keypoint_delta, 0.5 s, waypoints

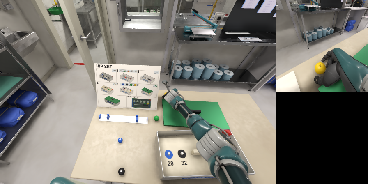R 221 673 578, -30 84 46, 85 1 53, 35, tips 15 12 124, 15 81 125, 6 43 75, -10 40 66, -21 39 59. Base. Camera 692, 0 74 67, 100 0 0

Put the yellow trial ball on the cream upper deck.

R500501500508499504493499495t499506500i500495500m500500500r500499500l500500500 B500500500
